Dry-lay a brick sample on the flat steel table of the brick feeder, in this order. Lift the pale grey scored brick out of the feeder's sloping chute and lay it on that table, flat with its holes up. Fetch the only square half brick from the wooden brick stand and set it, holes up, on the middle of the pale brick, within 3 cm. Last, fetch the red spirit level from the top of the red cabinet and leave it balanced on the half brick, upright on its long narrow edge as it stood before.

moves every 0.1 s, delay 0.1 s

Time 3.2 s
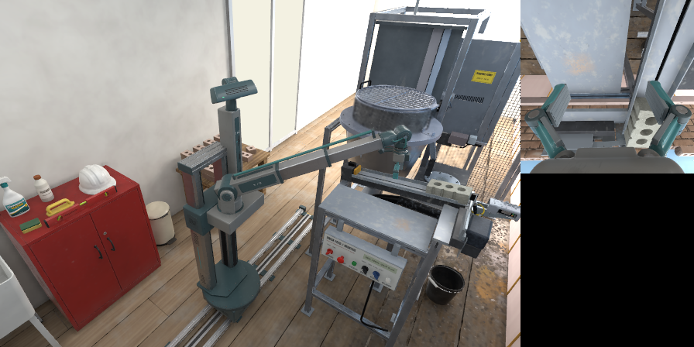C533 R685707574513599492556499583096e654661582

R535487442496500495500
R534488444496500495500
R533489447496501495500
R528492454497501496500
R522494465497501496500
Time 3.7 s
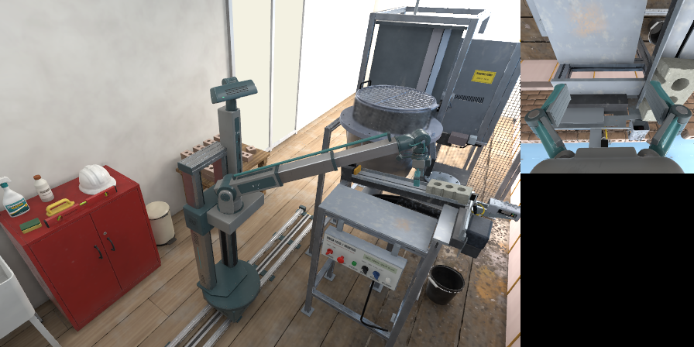C533 R701702548520597487556500583096e667656560

R514496477
R507498489
hold
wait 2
R500500500 B500501500
B500507499
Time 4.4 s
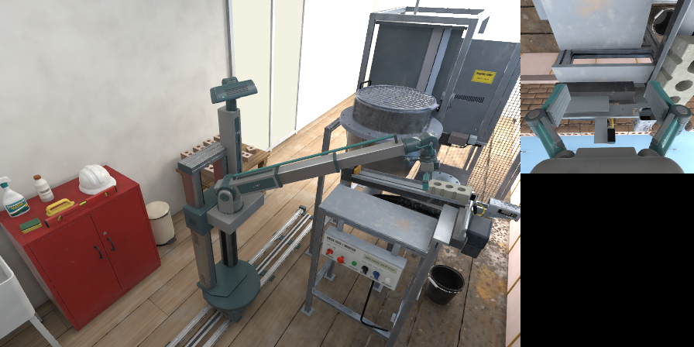C533 R705701542522596485557500582096e669655555

B500518496
B501531493
B501543491
B500552490
B500559489
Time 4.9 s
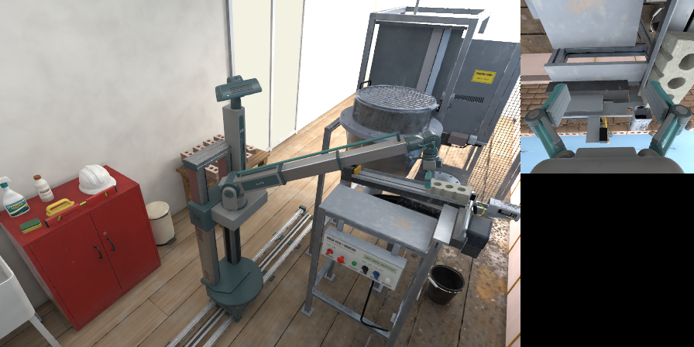C533 R711701547522596485558500581096e676655561

B500563488
B500565487
B499564487
B498561488
B498555489
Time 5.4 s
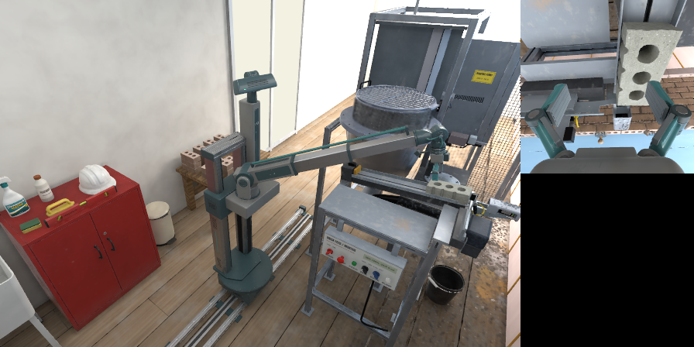C533 R728701563521596484562500578096e693655578

R500500499 B497547490
B497537492
B499526495
B500514497
hold
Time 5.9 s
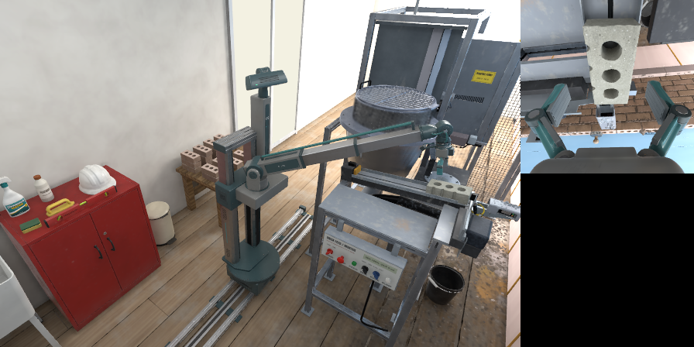C533 R739700574520596483565500576096e705655590

hold
hold
hold
hold
hold
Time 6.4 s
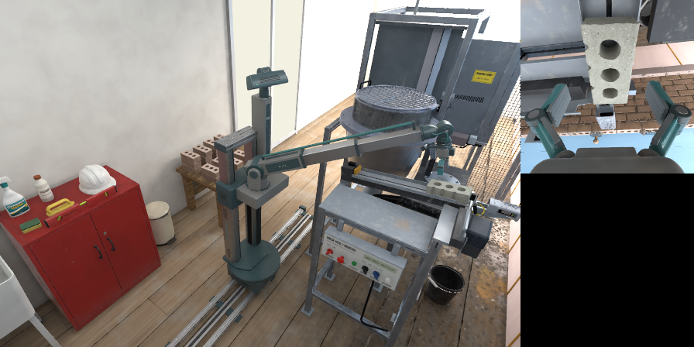C533 R740701574520596483565500576096e706655590

hold
hold
R504506497
R509513494499500499500
R515522490498501498500
R519529488497501497500
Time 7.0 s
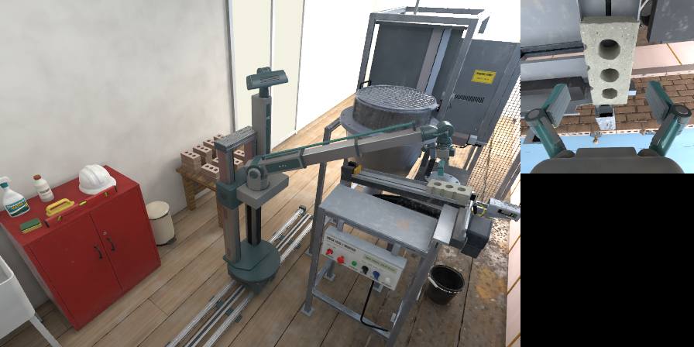C533 R741702573521596483565500576096e707657589

R518531488497501497500
R516529489497501497500
R512526490
R509521492
R505513495
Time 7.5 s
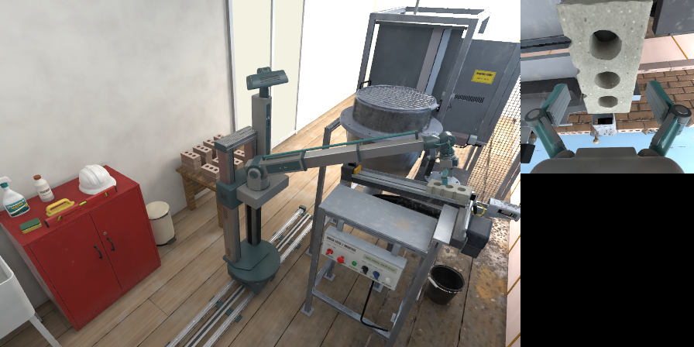C533 R748714568524595479566500575096e712668587

hold
hold
hold
hold
R501502500
R501505499500500499500
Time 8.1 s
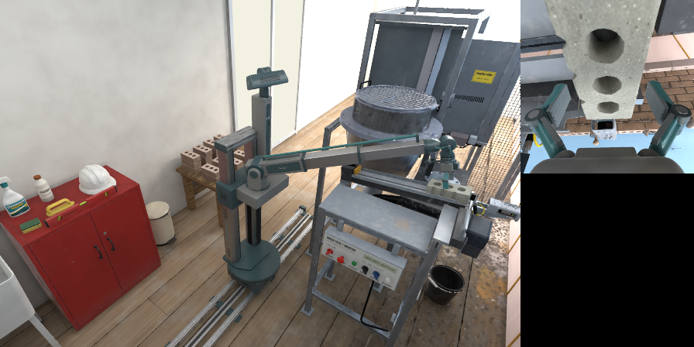C533 R749718567524595478566500575096e713672586

R501507499
R501507498
R502506498
R502506498
R502507498
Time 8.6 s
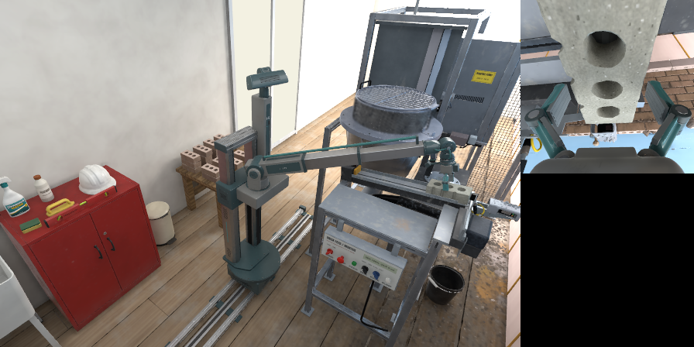C533 R750720566525594478566500575096e713674586

R502507498
R502507498
R502506498
R502507498
R502507498
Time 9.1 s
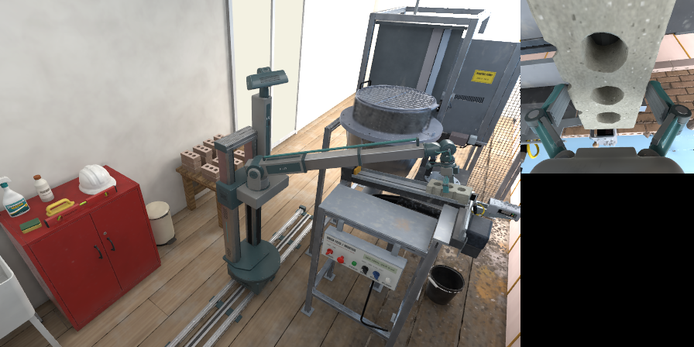C533 R751723566525594478566500575096e713676585

R502507499
R502507499
R502507499
R502507498
R501505498
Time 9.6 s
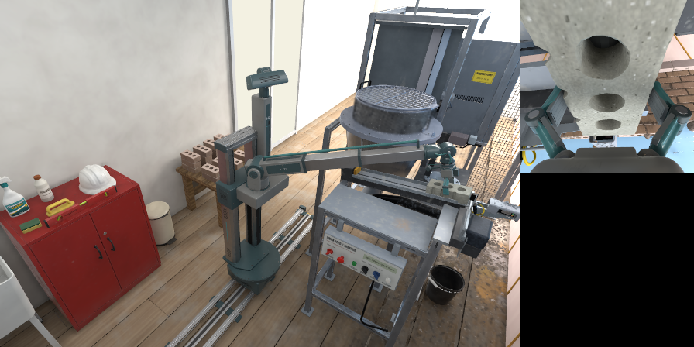C533 R752726565525594478566500575096e714679584

hold
R500501500
hold
hold
R500500500500500500484
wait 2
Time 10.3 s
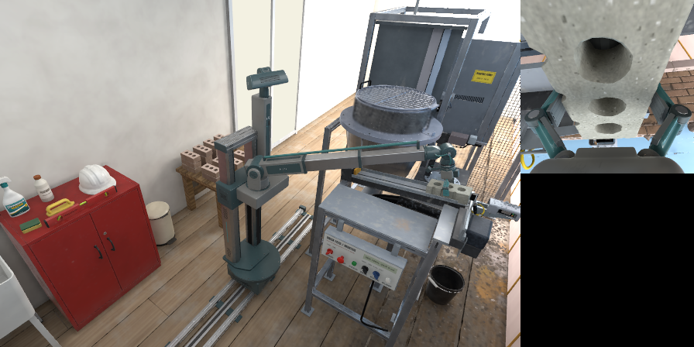C533 R752728565525594478566500575094e715680584

hold
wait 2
R500496500
R499489501
R498478502
R495465504
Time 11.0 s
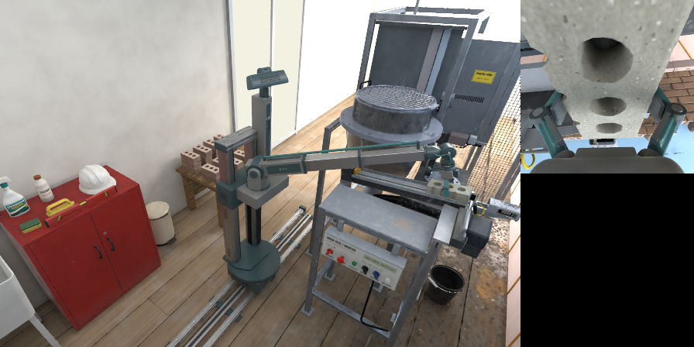C533 R752727565525594478566500575091e714680584

R486455505
R471449507
R457453508500500499500
R446458508
R438464509
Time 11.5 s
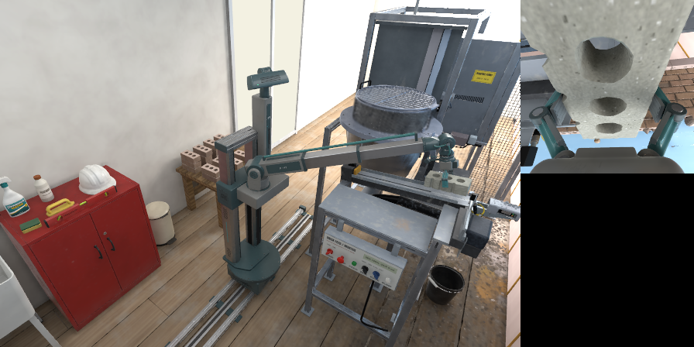C533 R745713566525594479566500575091e707667586

R435470508500499499500
R434475508501499500500
R432480507
R431485506501499501500
R430492504
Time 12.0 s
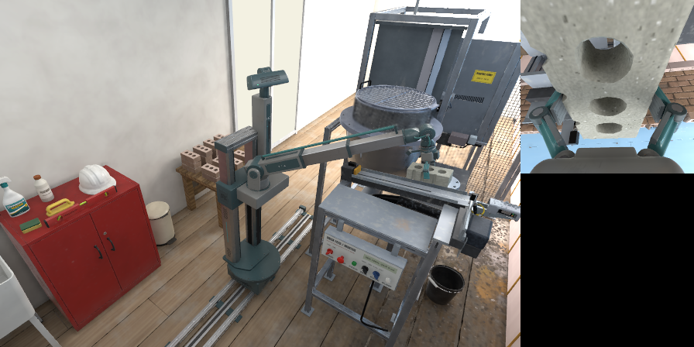C533 R718702569526594480565498576091e681658588

R431499503501498501500
R432508502502499502500
R435517501502498502500
R439525499502499503500
R444533498502498503500
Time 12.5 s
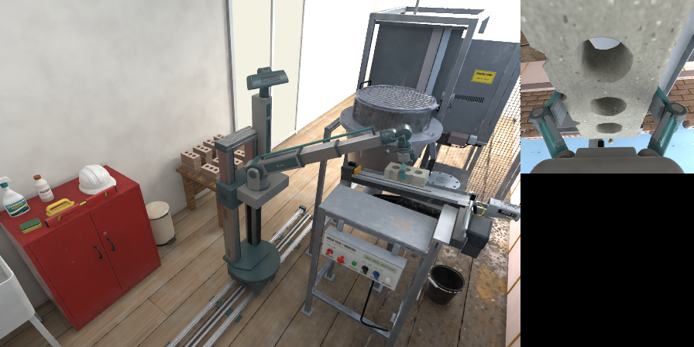C533 R689705570524595482563498577091e654662588

R450540496502498504500
R457547494502498504500
R464552493502499504500
R470553493502499504500
R477554493502499504500
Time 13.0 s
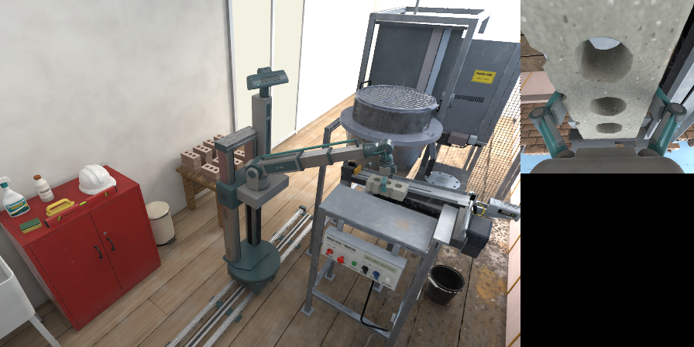C533 R668725567520597486561499579091e636679585

R483550494501498503500
R488543494501499502500
R492535496501499502500
R496527498
R498517500
